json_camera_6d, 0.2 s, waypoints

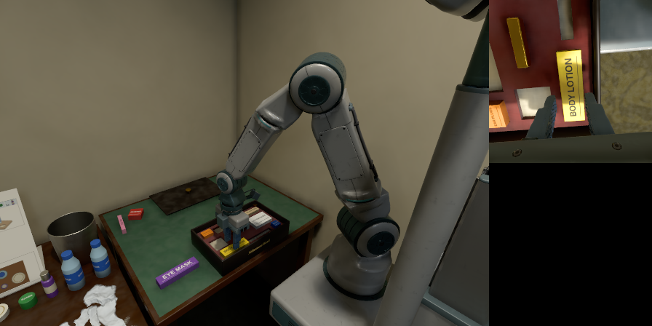R -40 250 807, -2 91 41, 65 32 -69, 35. Base. Camera 638, 2 -91 -41
{"arm": {"position": [-0.040, 0.250, 0.807], "rotation": [0.762, -0.252, 0.597, 0.648, 0.324, -0.689], "gripper": 0.035}, "base": [0.000, 0.000, 0.000]}

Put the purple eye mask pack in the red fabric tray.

{"arm": {"position": [-0.081, 0.241, 0.786], "rotation": [0.756, -0.255, 0.603, 0.654, 0.322, -0.684], "gripper": 0.041}, "base": [0.000, 0.000, 0.000]}
